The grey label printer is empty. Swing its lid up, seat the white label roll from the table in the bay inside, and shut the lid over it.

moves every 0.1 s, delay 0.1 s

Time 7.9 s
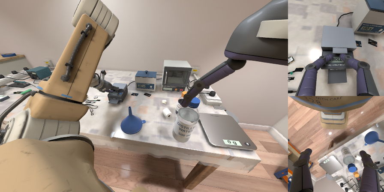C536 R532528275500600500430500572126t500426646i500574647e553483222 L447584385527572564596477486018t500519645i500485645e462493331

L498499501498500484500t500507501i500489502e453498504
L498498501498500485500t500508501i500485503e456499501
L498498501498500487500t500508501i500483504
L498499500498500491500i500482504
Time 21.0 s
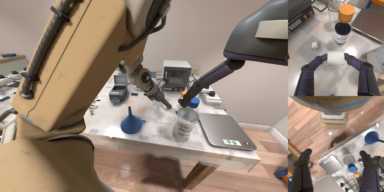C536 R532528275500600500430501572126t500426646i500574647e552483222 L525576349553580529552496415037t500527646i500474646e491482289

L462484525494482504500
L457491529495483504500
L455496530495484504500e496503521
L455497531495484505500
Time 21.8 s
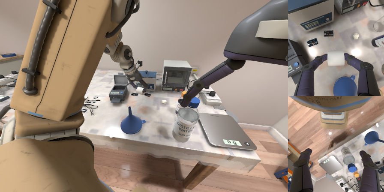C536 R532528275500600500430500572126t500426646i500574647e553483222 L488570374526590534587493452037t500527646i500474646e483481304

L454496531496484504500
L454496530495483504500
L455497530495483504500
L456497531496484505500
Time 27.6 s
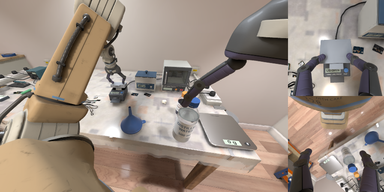C536 R532528275500600499430501572126t500426646i500574647e553483221 L452575398502592538600500494056t500537646i500464647e473489323

hold
hold
hold
L500501499
L500503499
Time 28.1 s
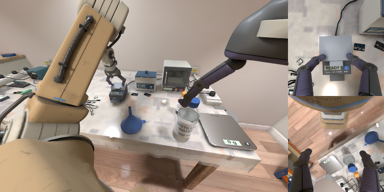C536 R532528275500600500430500572126t500426646i500574647e553483222 L452577396502593538600501494056t500537646i500464646e474490323

L500505498
L500507499
L500508499i500500501
L500509499
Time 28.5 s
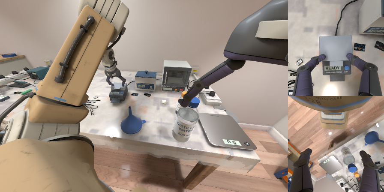C536 R532528275500600500430500572126t500426646i500574647e553483222 L452577397502592539600500494056t500537646i500464646e474490324

hold
L500509499
Li500500502
hold
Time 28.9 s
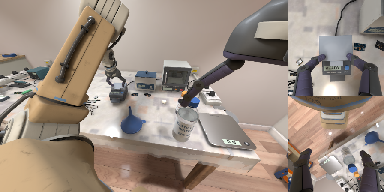C536 R532528275500600500430500572126t500426646i500574647e553483223 L452578397502592538600501494056t500537646i500464646e474490325

L500507499t500499501
L500503499
L500497499t500506501i500493502
L500486497t500521500i500478501
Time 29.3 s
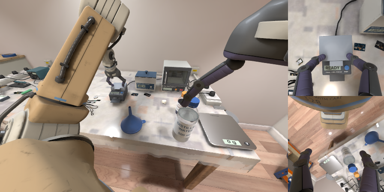C536 R532528275500600499430500572126t500426646i500574647e553483222 L452577396502593538600501494058t500538647i500464647e474490324

L499475495t500523499i500470499e494487489
L500469490t500515499i500483498
L500472486t500504499i500496498
L499475486
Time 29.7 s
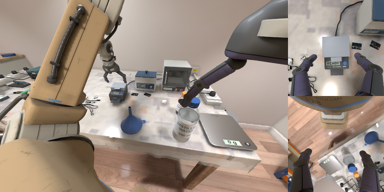C536 R532528275500600500430500572126t500426646i500574647e553483221 L452567393502593538600500494103t500559646i500440647e474484317

L499477487i500502500
L499478486
L499479486
L500483489
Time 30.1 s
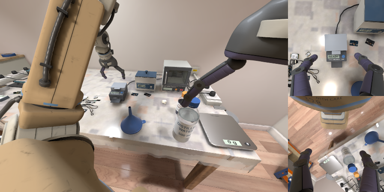C536 R532528275500600499430501572126t500426646i500574647e553483221 L452558387502593538600500494100t500558646i500442646e474480310

L499488492
L499493496
hold
hold
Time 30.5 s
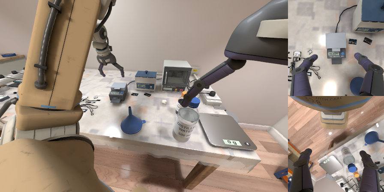C536 R532528275500600500430501572126t500426646i500574647e553483222 L452555386502593538600500494100t500558646i500442646e474479308

hold
hold
L500498498
hold
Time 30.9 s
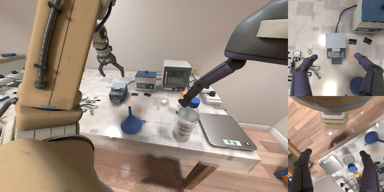C536 R532528275500600500430500572126t500426646i500574647e553483221 L452555386502593538600500494100t500558646i500442646e474479308

hold
hold
hold
hold
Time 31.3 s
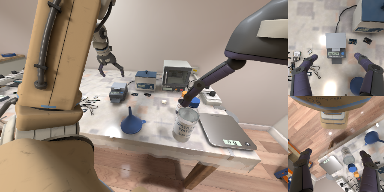C536 R532528275500600500430500572126t500426646i500574647e553483221 L452555386502593538600500494100t500558646i500442646e474479308

done
